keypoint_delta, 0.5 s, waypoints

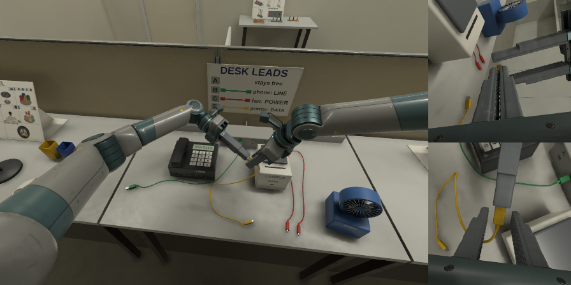R 138 535 424, -34 90 25, 59 0 81, 35. L 114 529 443, 75 34 -56, 22 -93 -28, 3. Base. Camera 719, 0 72 69, 100 0 0

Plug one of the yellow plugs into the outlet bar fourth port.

R499499500522501528481502472 L500500501500504501500495496 B500500500
